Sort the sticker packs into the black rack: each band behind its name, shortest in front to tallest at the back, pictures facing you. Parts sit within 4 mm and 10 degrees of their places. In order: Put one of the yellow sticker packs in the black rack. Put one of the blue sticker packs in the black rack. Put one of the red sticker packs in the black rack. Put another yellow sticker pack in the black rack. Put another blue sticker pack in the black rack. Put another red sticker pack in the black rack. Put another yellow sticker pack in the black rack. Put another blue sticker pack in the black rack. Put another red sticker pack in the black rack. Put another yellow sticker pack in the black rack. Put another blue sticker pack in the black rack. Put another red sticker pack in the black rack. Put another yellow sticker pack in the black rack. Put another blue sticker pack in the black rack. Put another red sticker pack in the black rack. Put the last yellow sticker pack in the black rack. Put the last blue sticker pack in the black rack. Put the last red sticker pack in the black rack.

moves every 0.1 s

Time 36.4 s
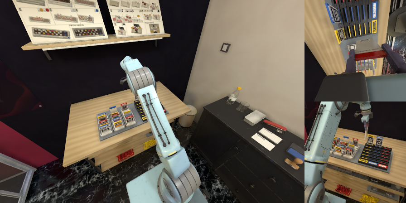C541 R471613423518597513558500419057e489552340

R537498529500455499500
R536502528500456500500
R537505529500456501500
R535508528500458500500
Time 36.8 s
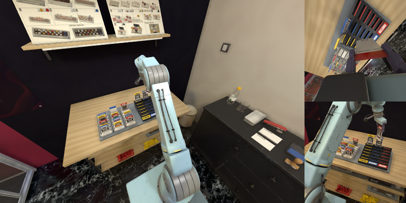C541 R487614436506598521596500472057e504551346

R531513529501459500500
R528517529500460500500
R521522529500466500500
R512526529500473500500
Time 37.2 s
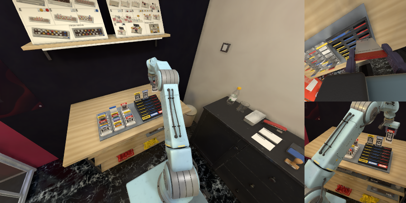C541 R497621447495597522598500522057e517560357

R499529525500480500500
R490532521500485500500
R487531514501491500500
R488527508500496500500
